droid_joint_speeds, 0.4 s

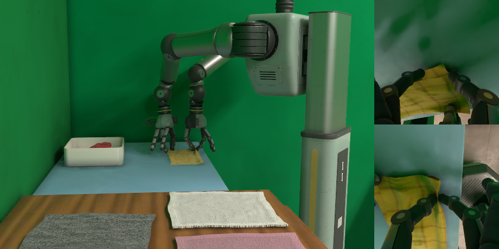R joints 92 18 -117 102 -63 -5 -47, 468 -64 24, 2 2 -100, -77 -63 -3, 0, tips 0 -8 146, 23 78 145, 0 9 147, -23 78 145. L joints 90 -8 -126 54 -65 28 -107, 564 -6 19, -16 3 -99, 14 -99 -5, 38, tips 0 28 145, 23 -103 129, 0 -27 146, -23 -102 129. Torso joints 720. Base. Camera -614 1600 425, 55 -82 -15, -83 -56 0

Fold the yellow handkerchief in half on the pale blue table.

[0.08, 0.14, 0.07, 0.21, 0.06, -0.15, 0.05, 1.00, 0.000, 0.000, 0.000, 0.000, 0.000, 0.000, 0.000, 0.000, 0.000, 0.000, 0.000, 0.000, 0.00, 0.00, 0.00, 0.00, 0.00, 0.00, 0.00, 0.69, 0.000, 0.000, 0.000, 0.000, 0.000, 0.000, 0.000, 0.000, 0.000, 0.000, 0.000, 0.000, 0.000, 0.000, 0.000, 0.000]
